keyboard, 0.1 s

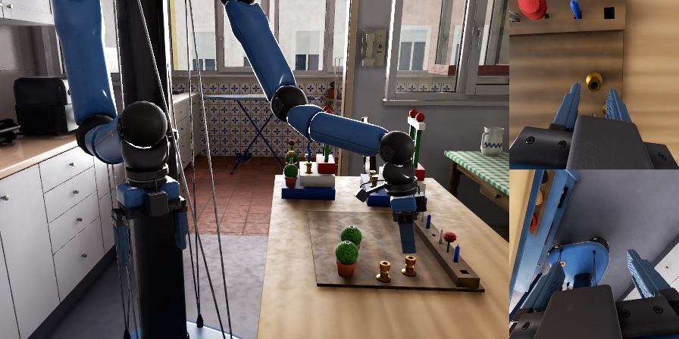R -182 330 653, 0 100 0, -83 0 -56, 94. L 348 412 837, 20 98 -5, -30 1 -95, 40. Base. Camera 495, 0 27 96, 100 0 0

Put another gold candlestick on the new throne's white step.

L> f1
